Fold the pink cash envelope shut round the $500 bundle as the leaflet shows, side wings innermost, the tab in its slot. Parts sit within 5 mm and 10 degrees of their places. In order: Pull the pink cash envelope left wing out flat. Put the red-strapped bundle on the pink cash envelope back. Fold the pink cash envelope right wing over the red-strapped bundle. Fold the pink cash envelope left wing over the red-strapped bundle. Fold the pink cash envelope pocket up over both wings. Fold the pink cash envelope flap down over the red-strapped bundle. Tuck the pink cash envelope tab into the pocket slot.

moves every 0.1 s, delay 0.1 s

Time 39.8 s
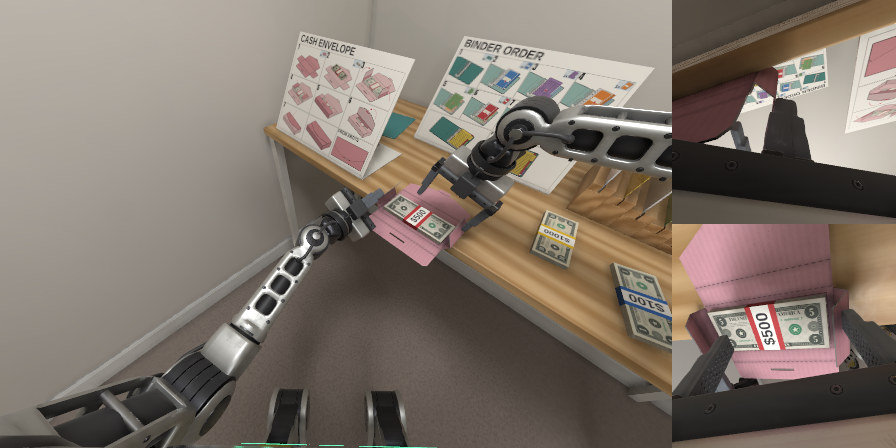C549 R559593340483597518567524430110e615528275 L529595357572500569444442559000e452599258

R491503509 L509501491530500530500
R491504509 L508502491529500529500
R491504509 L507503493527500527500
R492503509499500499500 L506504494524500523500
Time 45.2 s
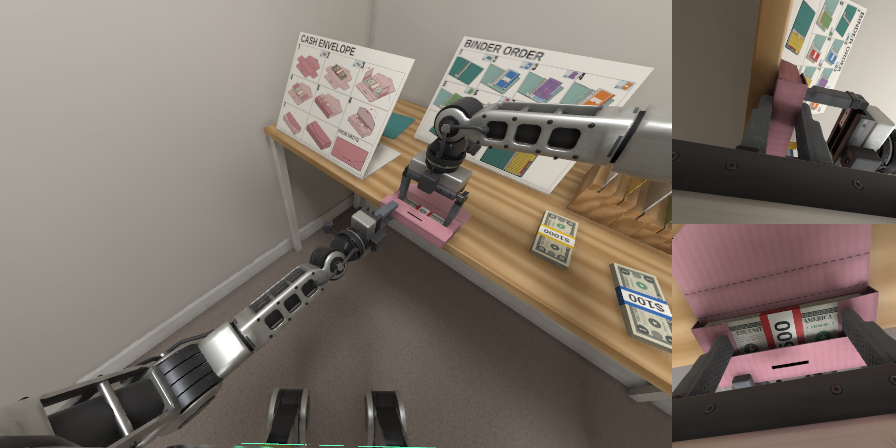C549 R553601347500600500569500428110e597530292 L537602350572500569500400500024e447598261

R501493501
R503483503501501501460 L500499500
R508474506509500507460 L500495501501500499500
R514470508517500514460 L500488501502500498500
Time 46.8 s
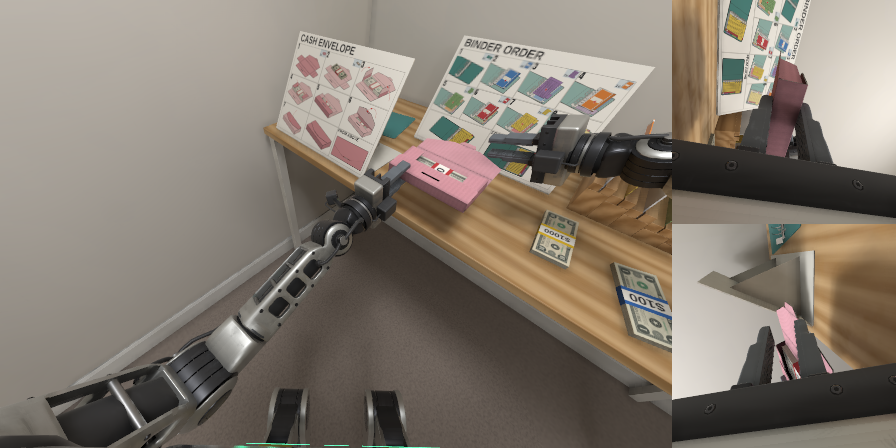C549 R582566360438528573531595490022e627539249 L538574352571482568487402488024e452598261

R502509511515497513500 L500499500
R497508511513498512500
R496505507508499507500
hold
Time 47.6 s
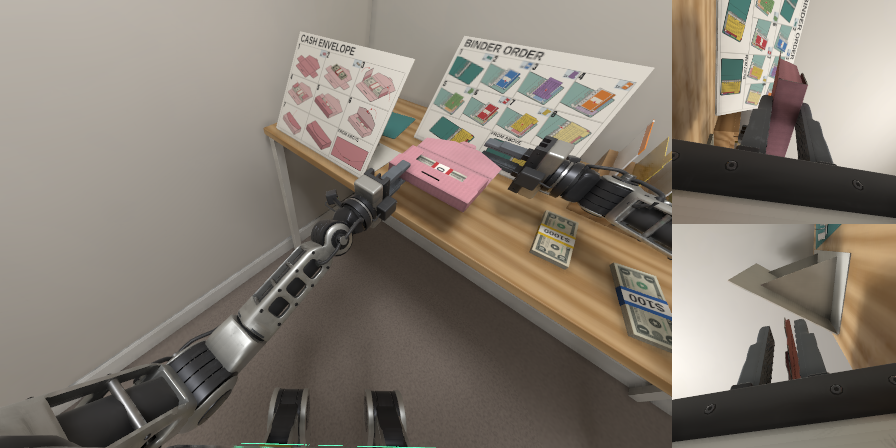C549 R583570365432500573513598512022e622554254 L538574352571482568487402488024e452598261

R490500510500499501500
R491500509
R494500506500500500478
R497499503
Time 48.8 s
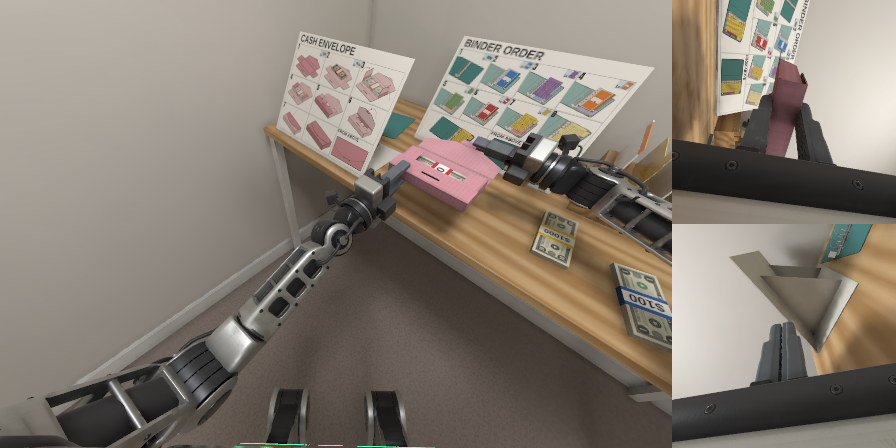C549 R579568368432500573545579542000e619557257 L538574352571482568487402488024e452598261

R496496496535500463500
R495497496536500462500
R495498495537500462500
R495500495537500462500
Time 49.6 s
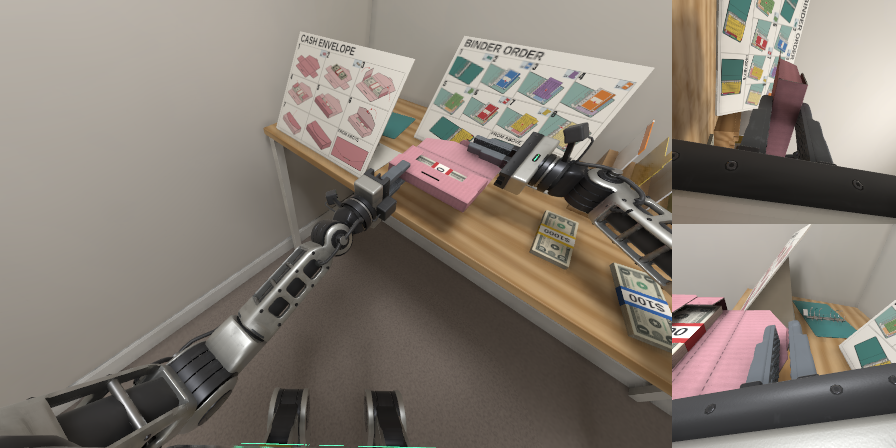C549 R575567365432501574567459562011e617566253 L538574352571483568487402488024e452598261

R500499501497500504500
R502497502484500517500e505490502
R504495504471500531500
R507495506466500536500
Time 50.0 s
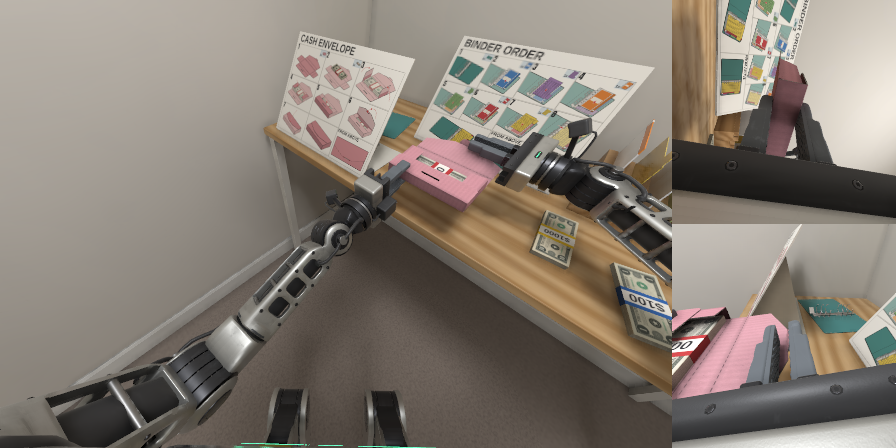C549 R576566366432500573572482567011e617564253 L538574352571482568487402488024e452598261

R507496506465500537500
R508500507464500538500
R508504507464500538500
R506507506464500538500
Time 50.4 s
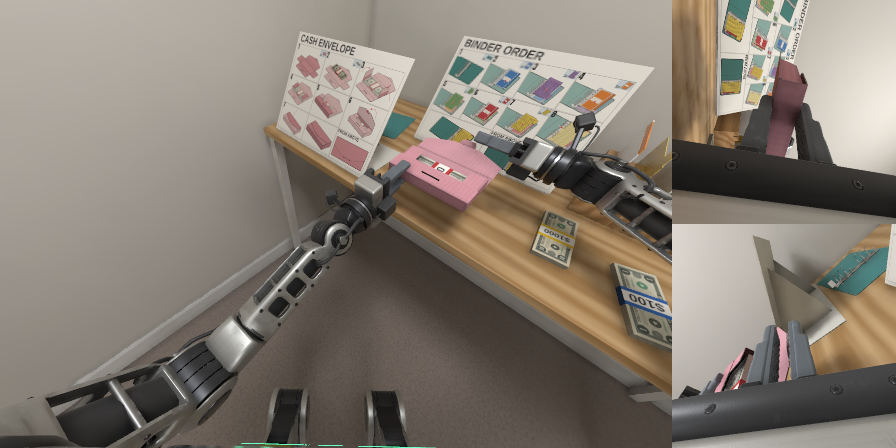C549 R579565369432500573560556557011e619559256 L538574352571482568487402488024e452598261

R504509504464500538500
R502510502465500536500
R500509500468500533500
R498507497474500527500
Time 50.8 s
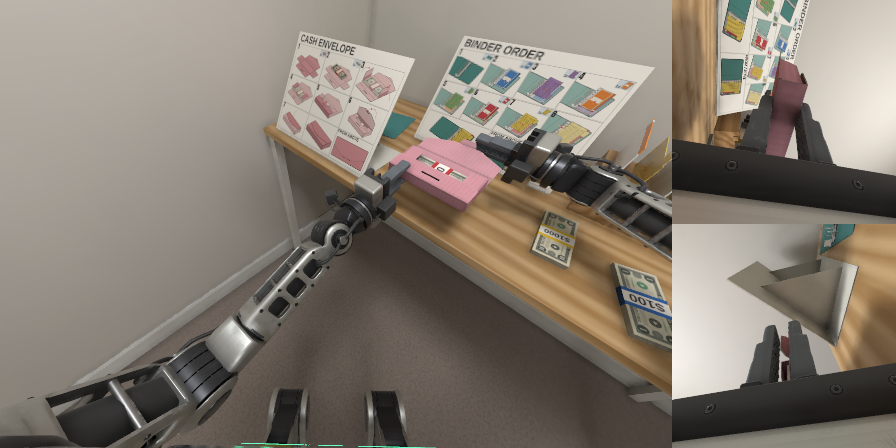C549 R580569370431500573515598514011e619556259 L538574352571482568487402488024e452598261

R495504495481500520500
R492503493490500511500
R492502493497500503497
R495501495
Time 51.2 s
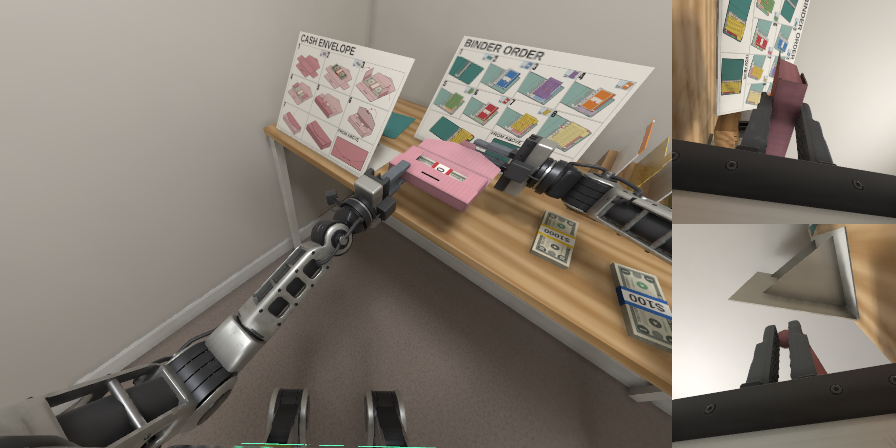C549 R578571368432499573489599491011e620556258 L538574352571483568487402488024e452598261

hold
hold
R499500499502500497500
R498498499510500489500
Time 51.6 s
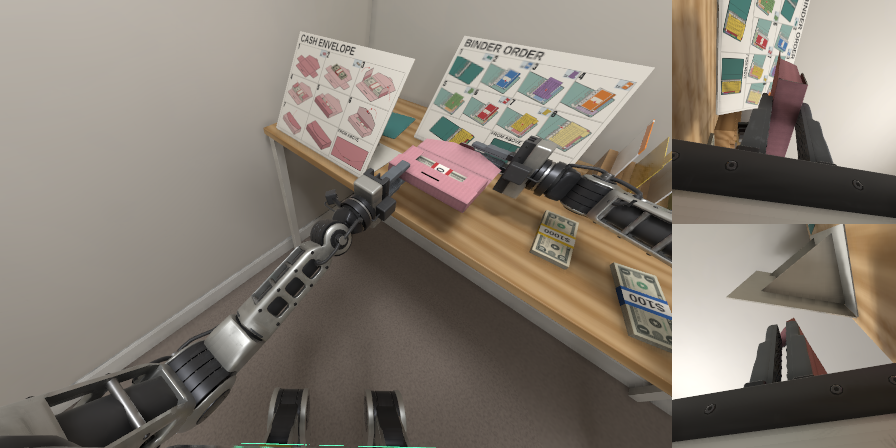C549 R577571367432500573490599491007e620556257 L538574352571483568487402488024e452598262

R498497498516500483493
R498499498511500488500
hold
R499500499501499499500
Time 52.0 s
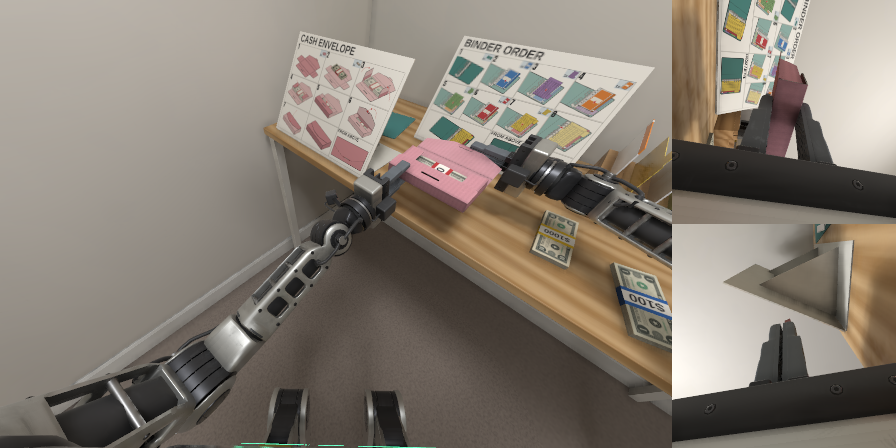C549 R577570367432500574507599507001e620556256 L538574352571483568487402489024e451598262

hold
hold
R498500499499499500531
hold
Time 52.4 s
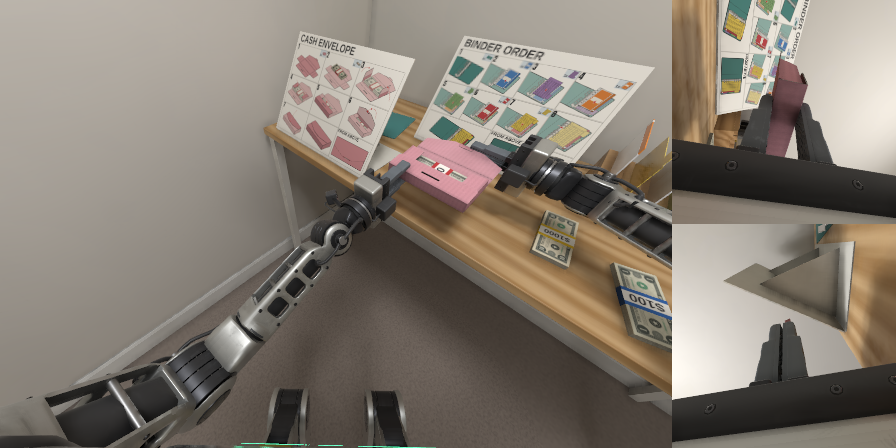C549 R577570367432500574508599508001e620557256 L538574352571482568487402488024e452598261

R499500500
hold
hold
R504499503502500499500
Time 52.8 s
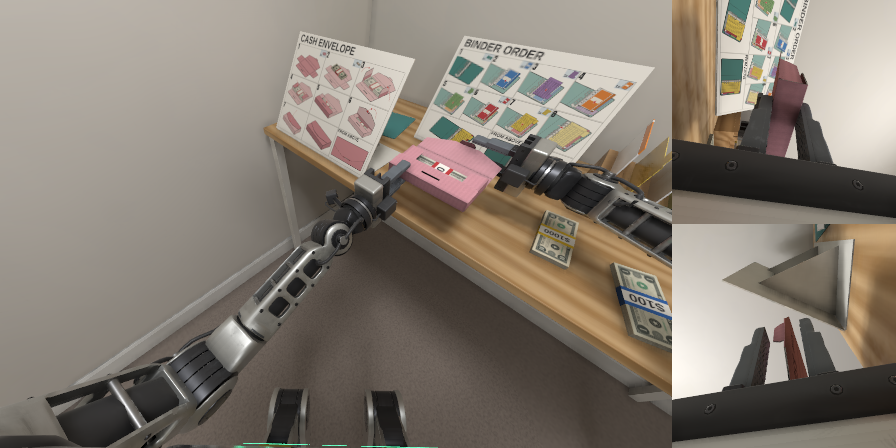C549 R577570367432500573508599507032e620556256 L538574352571482568487402488024e452598261

R510497509504500496468
R512502510504500495500
R508512505
R502519499
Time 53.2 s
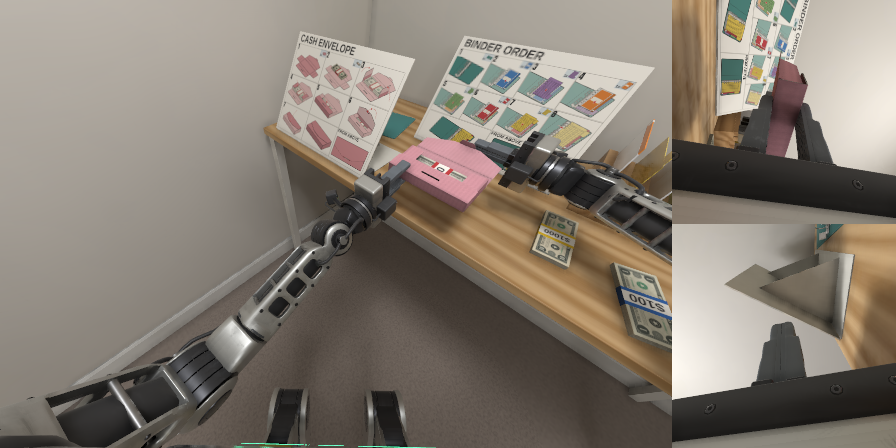C549 R581571370431500573513598512000e619557258 L538574352571482568487402488024e452598261

R495519495
R489512490
R484504485e506499488
R487492487506500494500
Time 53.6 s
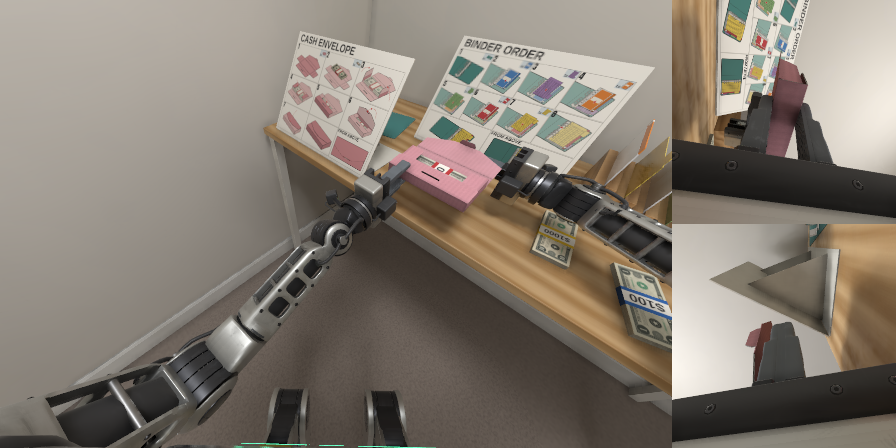C549 R577577367432500573513598512000e618560257 L538574352571482568487402488024e452598261

R492480492516500483500
R494477495522500472500 L500502500
R493481494524499464500 L500506499499500500500
R490488492522498459500 L499512499498500502500
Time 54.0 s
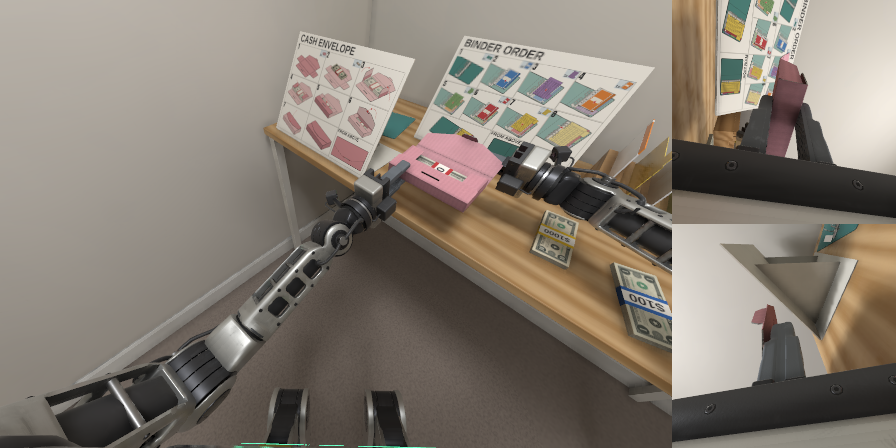C549 R573570363432504573542584534000e621557253 L538574352571482568487402488024e452598262

R487497489519496457500 L499519499498500504500
R486504487514494459500 L499521499498500504500
R486509487509492463500 L499520499498500503500
R486511487507492466500 L499519500497499503500
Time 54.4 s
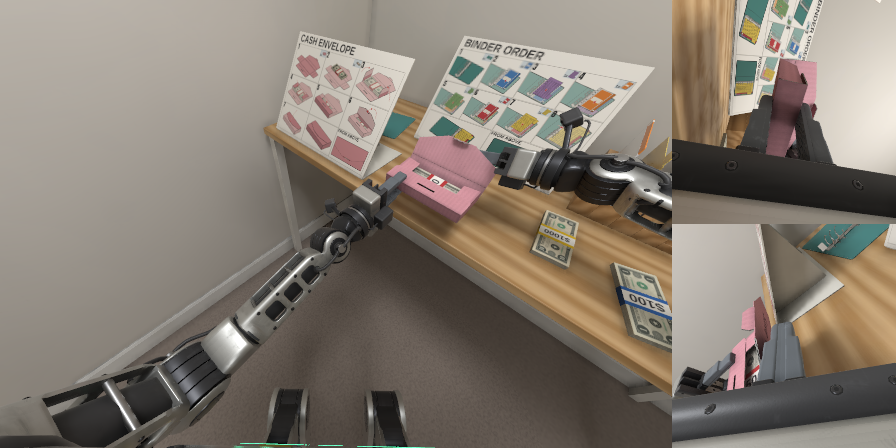C549 R568569358436527572576534555000e625547251 L538582351572487568490401491024e450598261

R483516485505488465500 L499520500497499503500
R481522483502484462500 L499522499497500503500
R482528484500480459500 L499524499497500504500
R484532487498476458500 L499524499497500504500
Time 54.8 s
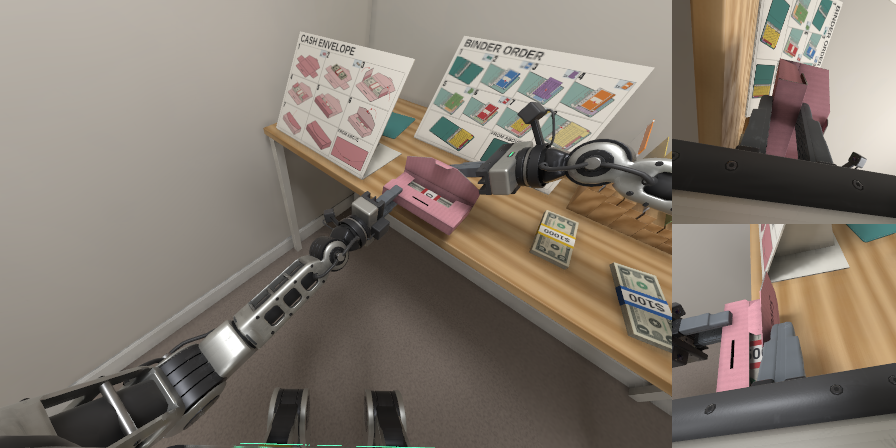C549 R560577352445556562569489572000e626538254 L537591351572493569495400495024e448598261

R488533490495471458500e483496537 L499522499497500503500
R491529493493466460500e477494543 L499517500497500502500
R493523495491463464500e472493544 L500511500498500501500
R494517496489462468500 L501506500
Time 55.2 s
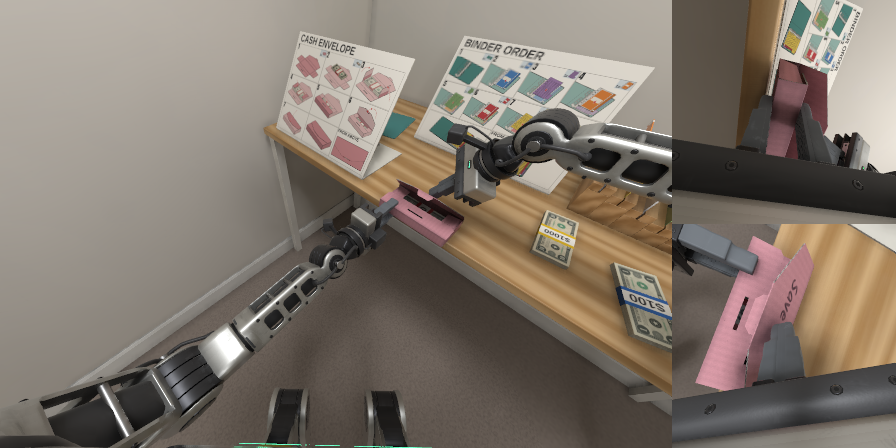C549 R555590348468588535515468594000e619536269 L537600350572499570500400499024e447598260

R495511497489461472500 L500502500
R496509498489461477500
R497507498490465483500
R497505498492472489500
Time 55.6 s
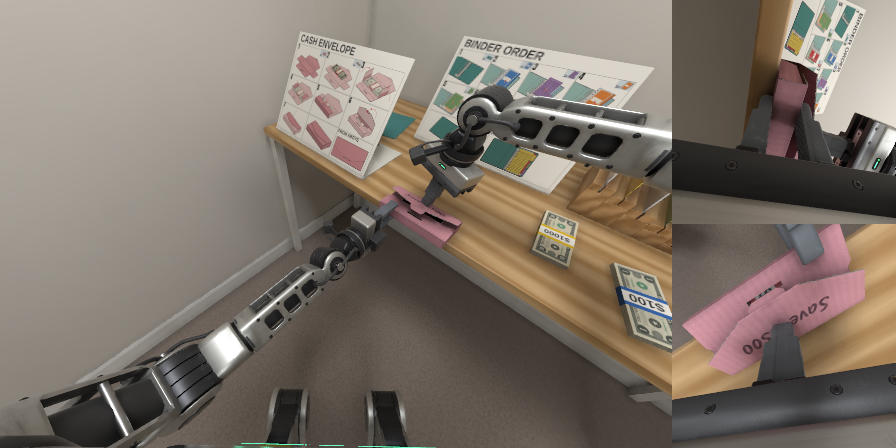C549 R553595347493599508451490587000e605534286 L537602351572499570499400500024e447598261

R498503498494481494500
R499502499
hold
R499501500500500500500
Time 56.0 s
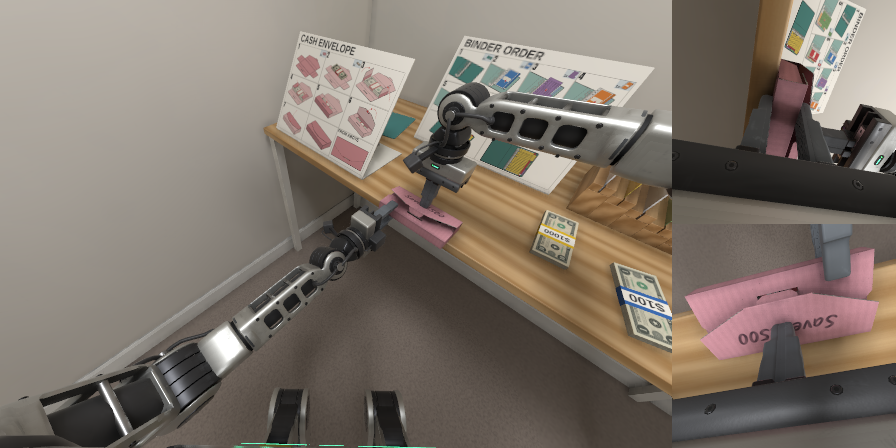C549 R553595346500600500432500573000e599533291 L537602350572499569499400499024e446598261

hold
hold
hold
R502500502
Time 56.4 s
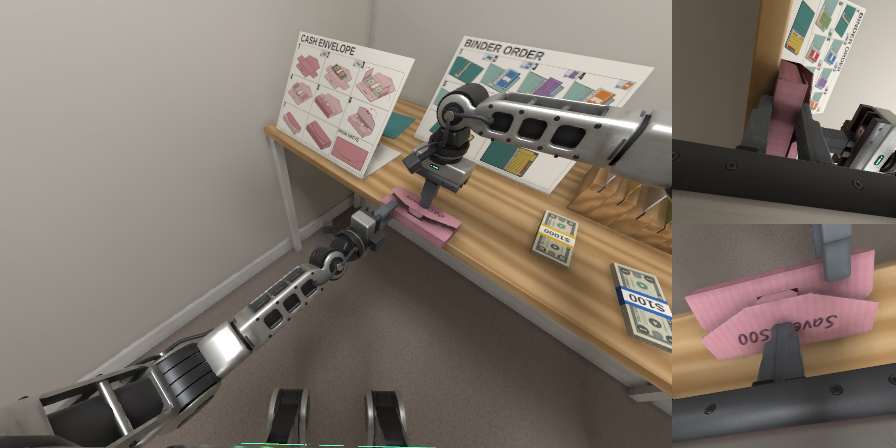C549 R553596346500600500432500573000e598533291 L537602350572499569499400499024e446598261

R504500503
R503501503
R501501501
hold
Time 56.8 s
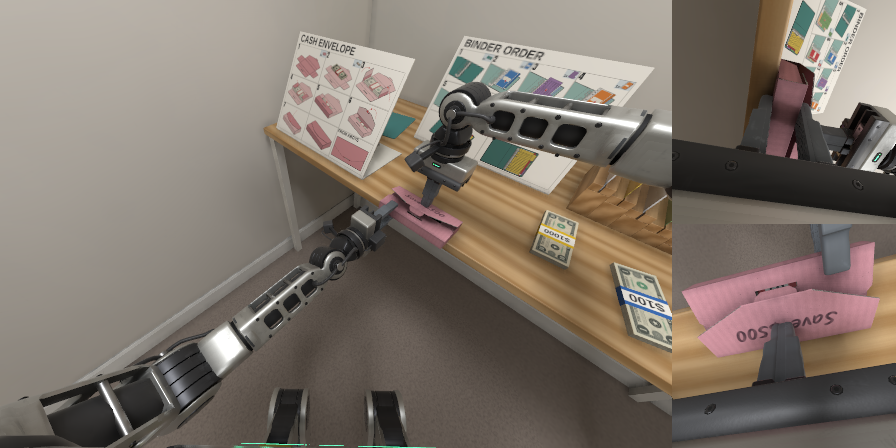C549 R554596347500600500432500573000e598533291 L537602350572499569499400500024e446598261

hold
R501500501
R502500502
hold
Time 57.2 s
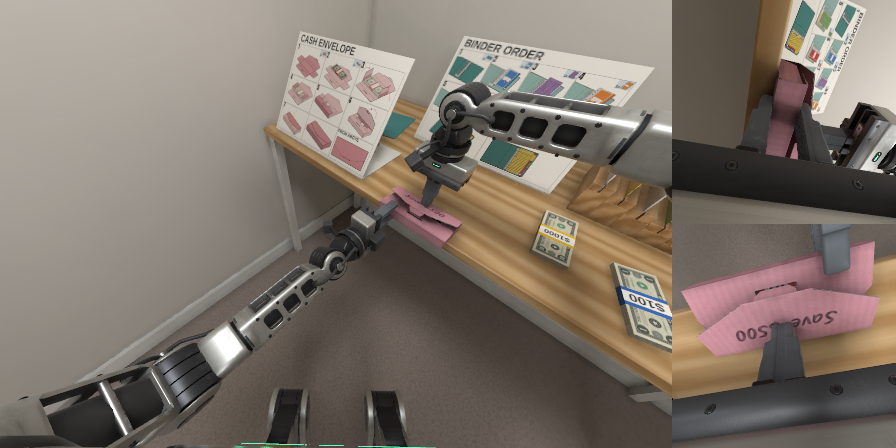C549 R554595347500600500432500573000e598533291 L537602350572499569499400500024e446598261

hold
R500501500
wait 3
R501502501
R501503501
R500504500
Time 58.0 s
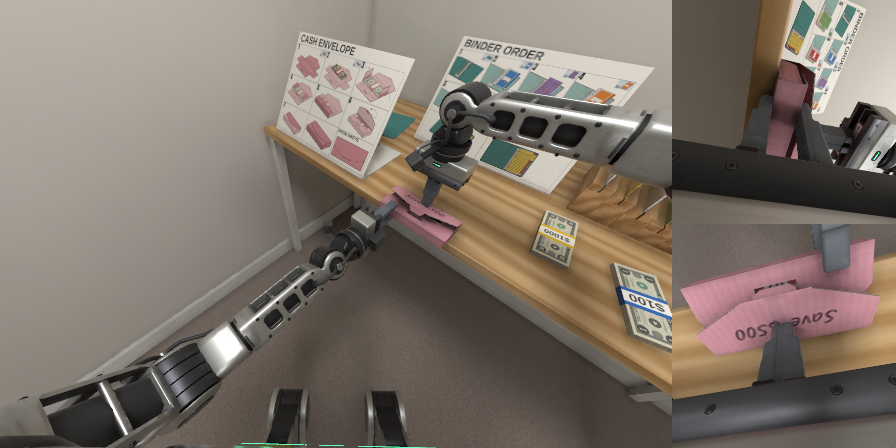C549 R554596348500600500432500573000e598533291 L537602350572499569500400500024e446598261

R500504499
R500503499
R500502500
hold
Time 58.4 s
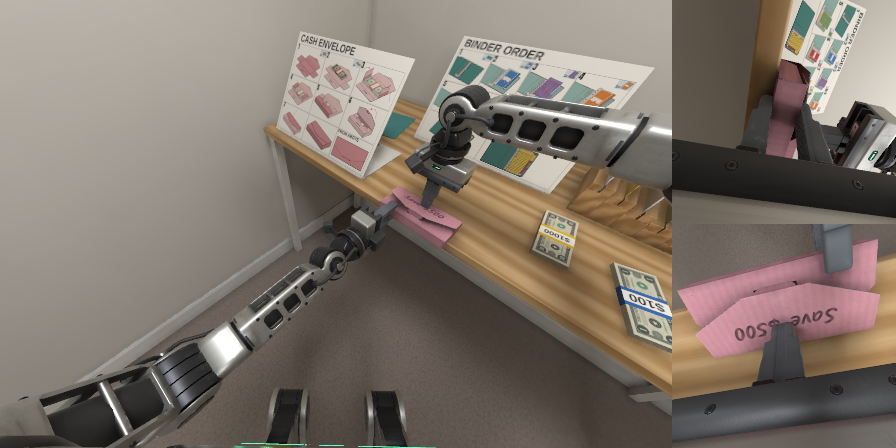C549 R554597347500600500432500573000e598534291 L537602350572499569499400500024e446598261

hold
R496498497
R492495493
R488494489
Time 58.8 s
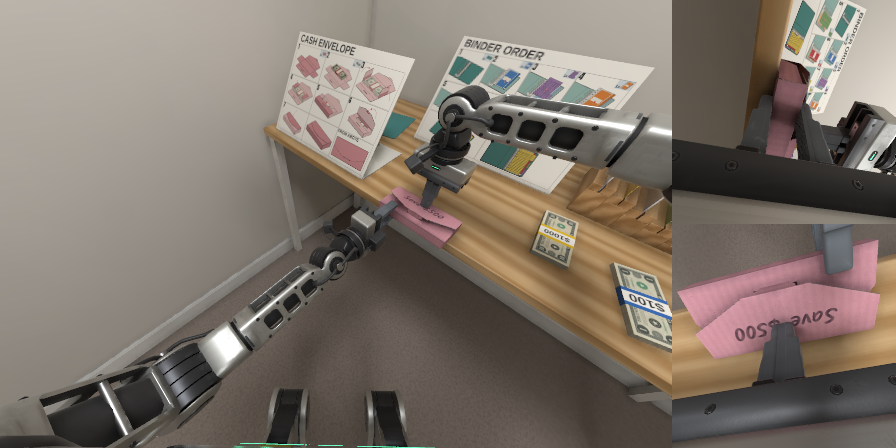C549 R553597347500600500432500573000e598534291 L537602350572499569499400500024e446598261

R486495487501500499500
R488497488505500495500
R491499491509500491500
R495500495510500490500
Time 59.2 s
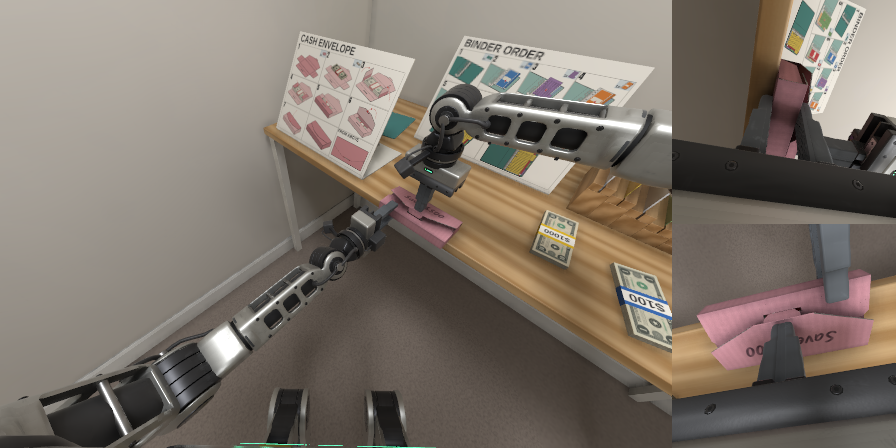C549 R548595342504600503432500573000e599532291 L537602350572499569499400499024e446598261

R498500499509500491500
R501501502505500494500
R503501503
hold
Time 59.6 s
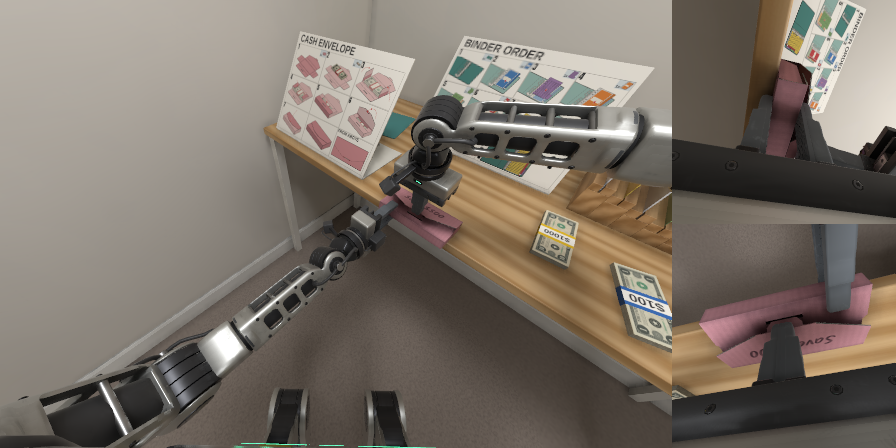C549 R547595341516597515432500573000e597531292 L537602351572499569499400500024e446598261

hold
hold
R500502500
R500504500
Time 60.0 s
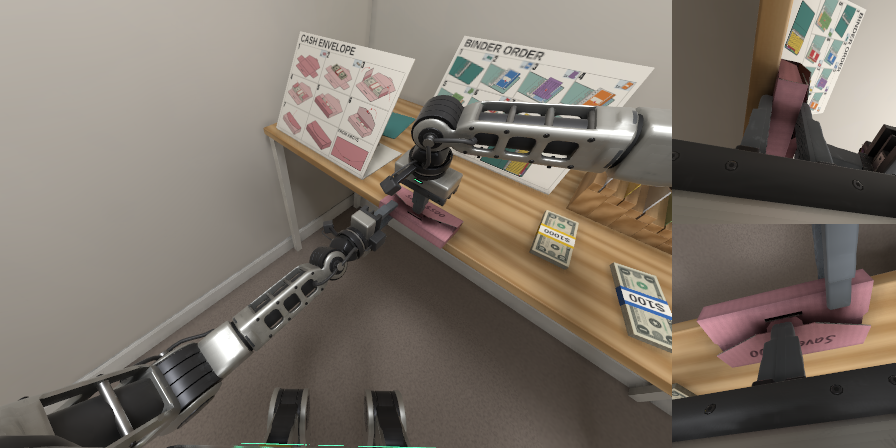C549 R548595342517597515432500573000e597531292 L537602350572499569499400500024e446598261

R500505500
R501504500
hold
hold
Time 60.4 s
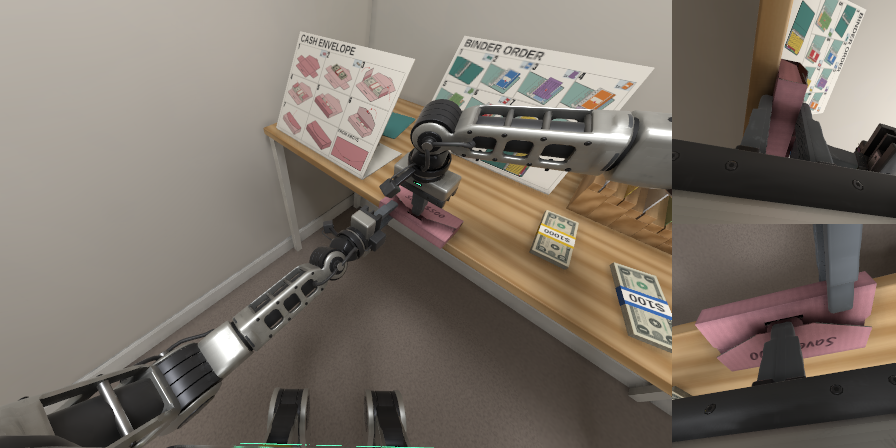C549 R548596341516597515432500573000e597531292 L537602350572499569499400500024e446598261

R500501500
hold
hold
hold
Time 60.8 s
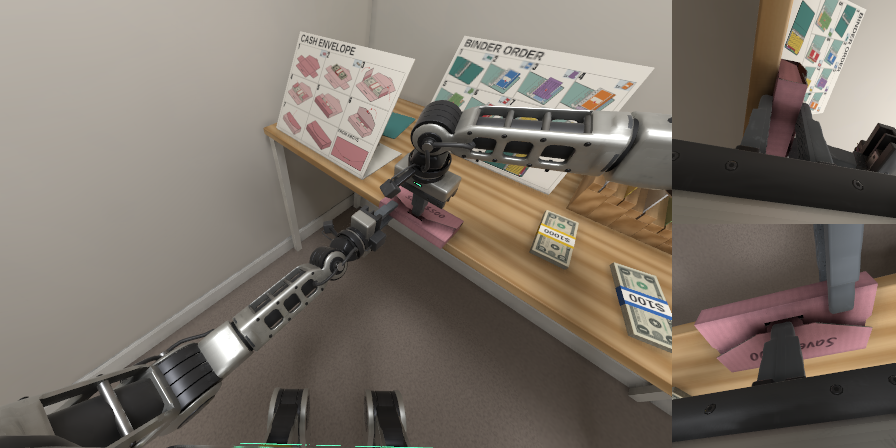C549 R548596341517597515432500573000e597532292 L537602350572499569499400500024e446598261

R501502502496500505500
R502503503491500510500
R505504505490500511500
R507504506491500510500
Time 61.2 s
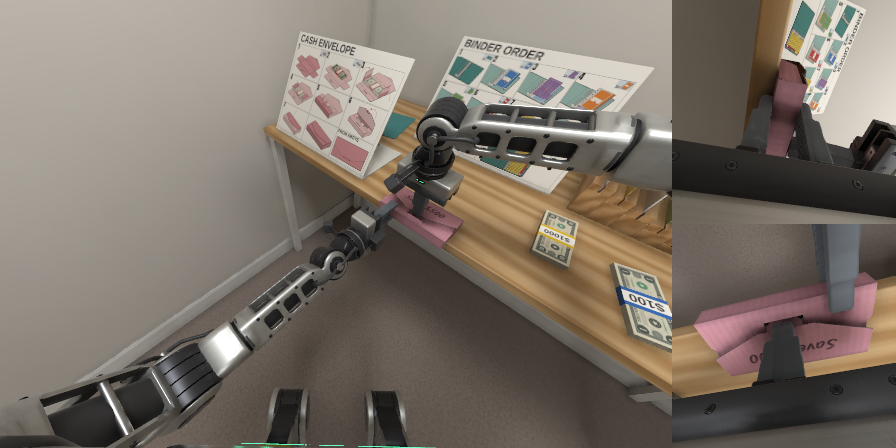C549 R548597342509599509432500573000e598533291 L537602351572499570500400500024e447598261

R506504505494500506500
R504504503
R501503501
R501501501
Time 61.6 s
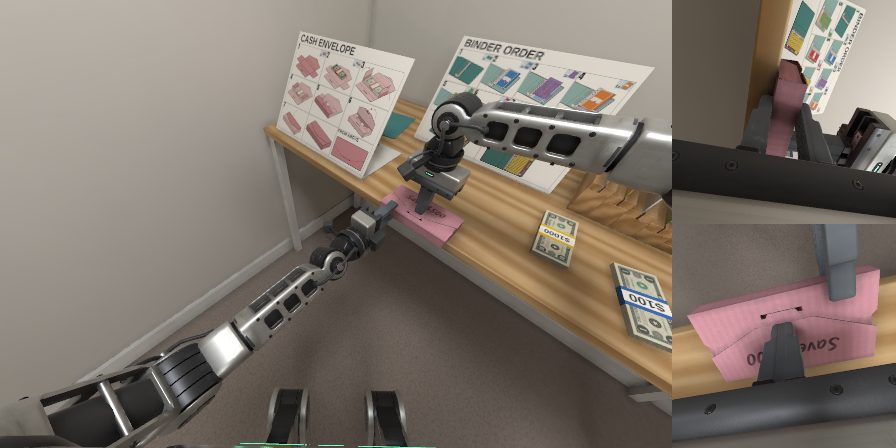C549 R550598344499600499432500573000e598534291 L537602351572499570499400500024e447598261

R501497501
R501492501
R501482502
R502477502
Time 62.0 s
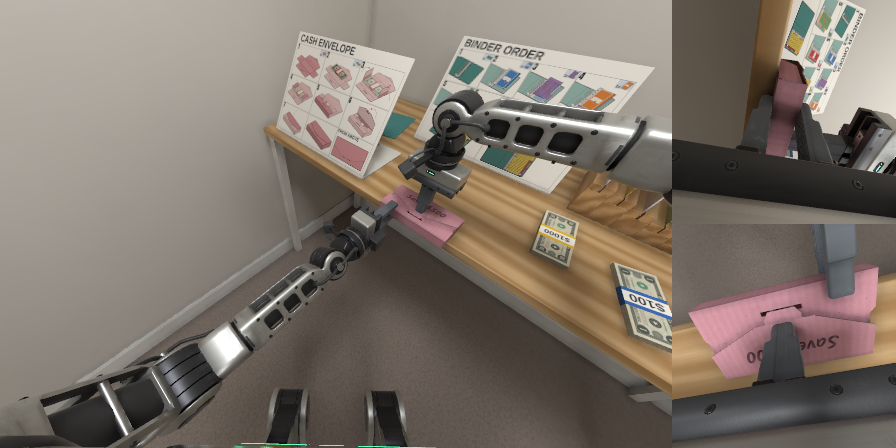C549 R550597344500600500432500573000e599534291 L537602350572499570499400499024e446598261

R502484501
hold
hold
L500500500
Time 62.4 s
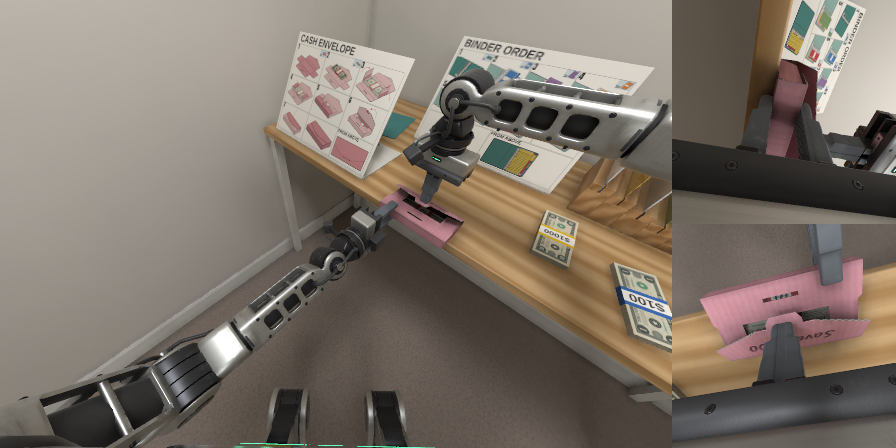C549 R551590345500600500432500573000e599531291 L537602350572499569499400499024e446598261

hold
hold
R499501501
hold
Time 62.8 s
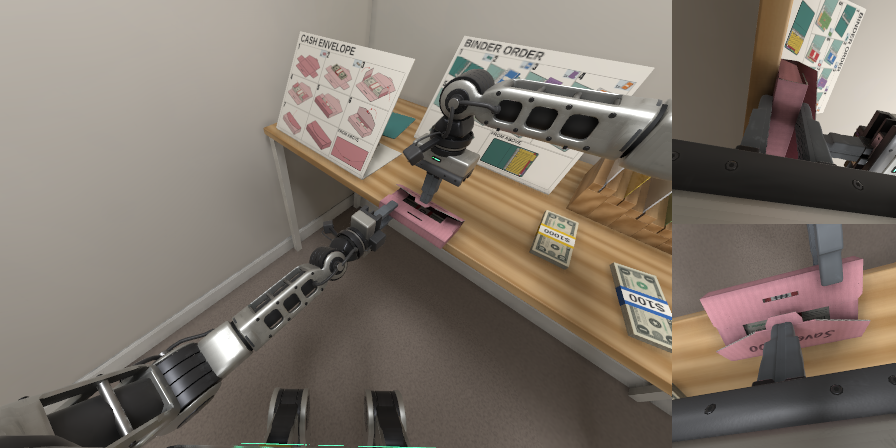C549 R551590345500600500432500573000e599531291 L537602350572499569499400499024e446598261

hold
hold
R497504497
R494508494
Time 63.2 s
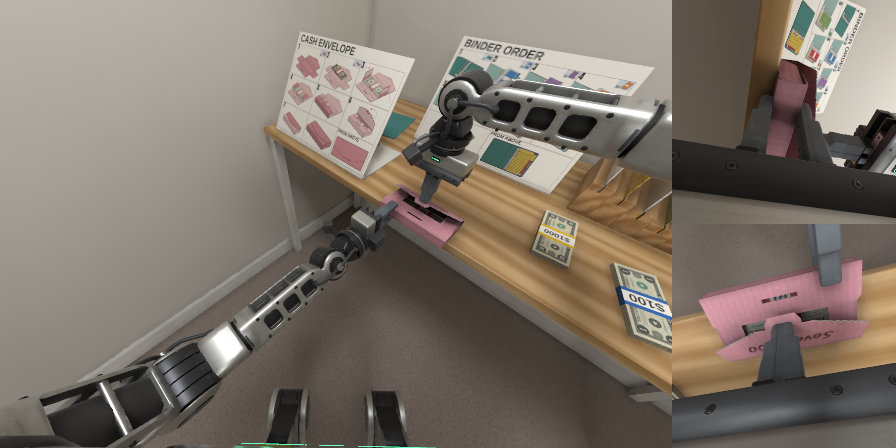C549 R551591345500600500432500573000e599531291 L537602350572499569499400499024e446598261

R494510494
R495508495
R497506497
R498503499
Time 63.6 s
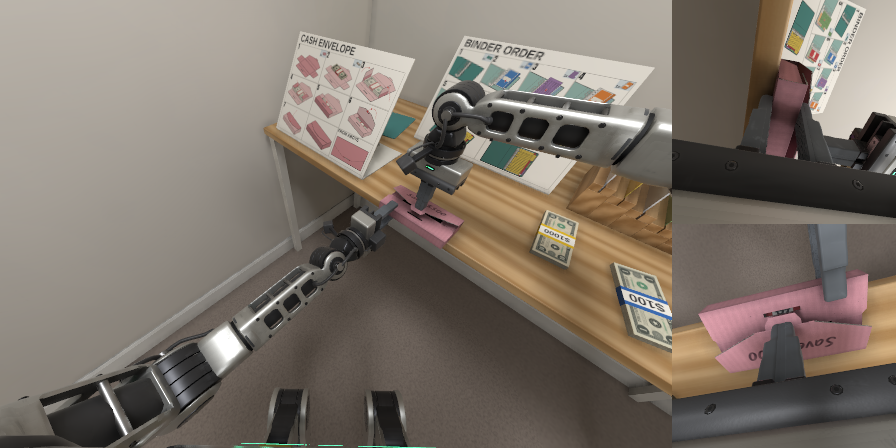C549 R549594342500600500432500573000e599533291 L537602350572499569499400499024e446598261

hold
hold
R500501500
hold
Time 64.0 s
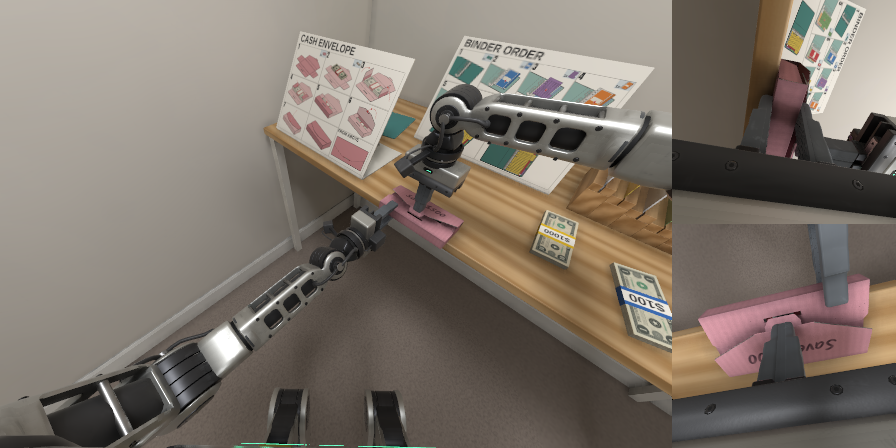C549 R548595342500600500432500573000e598533291 L537602350572499569499400499024e446598261

R500500500
hold
R503495503
R509488508
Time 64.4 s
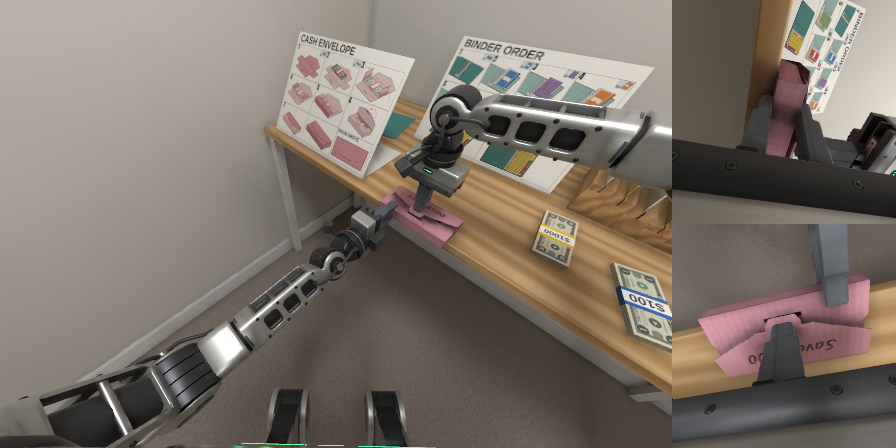C549 R548595342500600500432500573000e598533291 L537602350572499569499400499024e446598261

R513481512
R514478513
R511481511495509504500
R507486507488523510500
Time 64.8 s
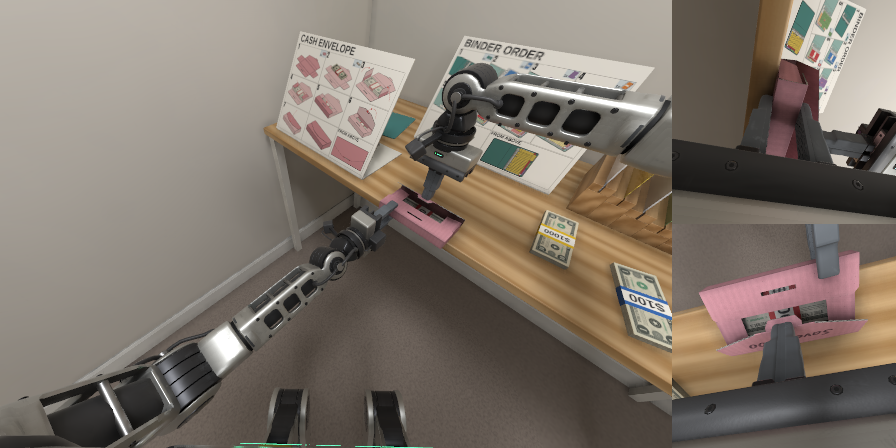C549 R553588347500600500432500573000e599530291 L537602350572499569499400499024e446598261

R505490505483531514500
R505491505481533516500
R505492506481534516500
R506493506481534515500
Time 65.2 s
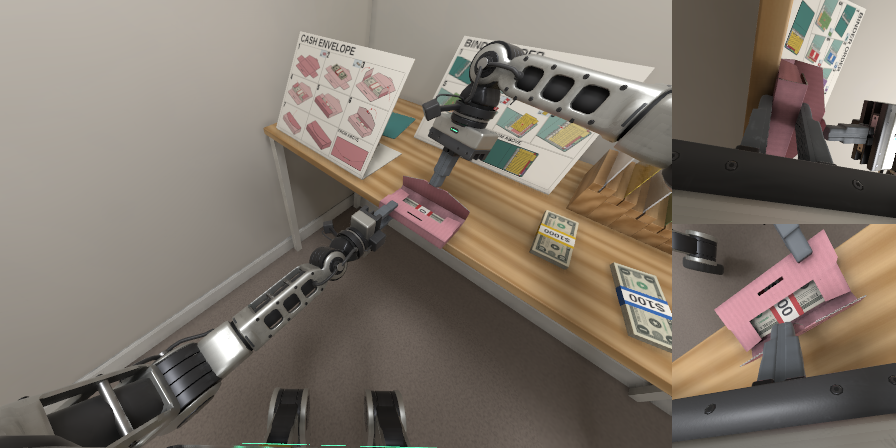C549 R556582349477595482466510594000e596531293 L537602350572499569499400499024e446598261

R506493507481534515500
R505494507481534516540
R506495508481534516540
R507497508481534515540
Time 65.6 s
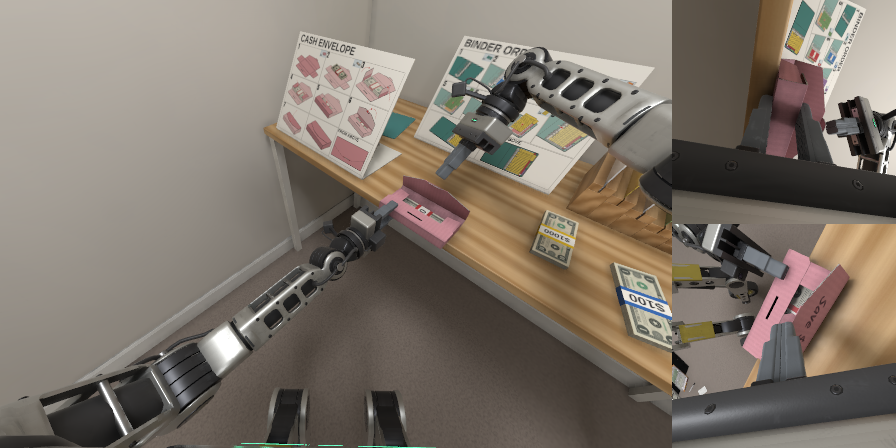C549 R558579352444579477511535593013e595535293 L537602350572499569499400499024e446598261

R506501508481534515500e516513488
R505505508482534516500e522515482
R504507505484530514500
R502507502486524511500
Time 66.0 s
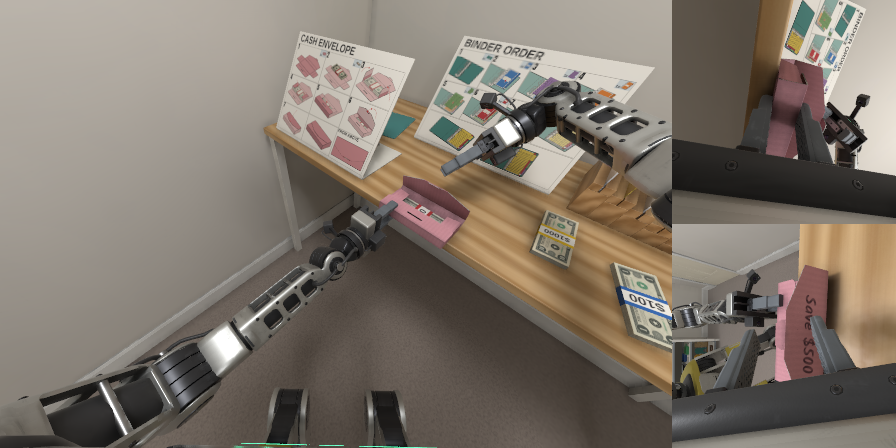C549 R561579356419558493541565564053e601541288 L537602350572499569499400499024e446598261

R500504500491516508500
hold
hold
R499500500500500500500
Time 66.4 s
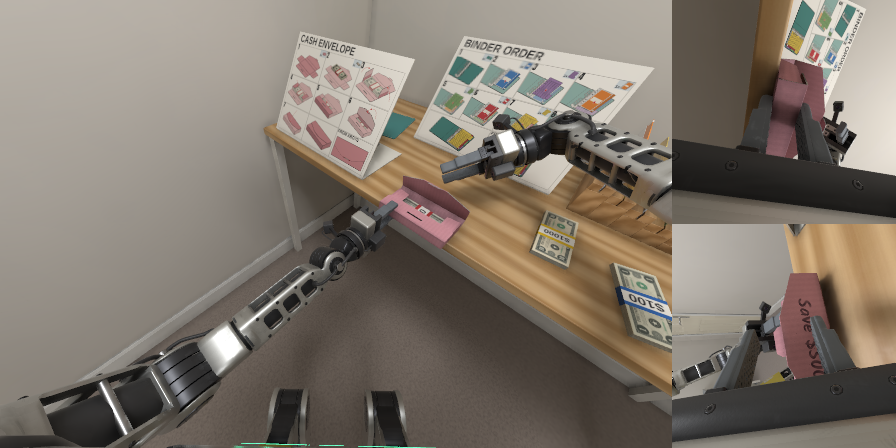C549 R561581356412548507546578543053e608546281 L537602350572499569499400499024e446598261

hold
R500501500500500500497
R496505497501500499500
R490512492501500498496
R488514489
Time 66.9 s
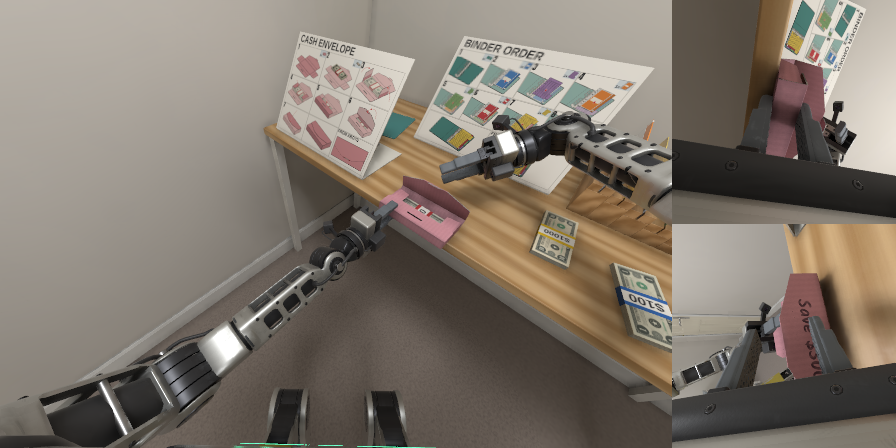C549 R560582356413548507546578543050e608546280 L537602350572499569499400499024e446598261

R490511490500500500495
R494508494501500499500
R499506499503500498495
R501505500507500493500
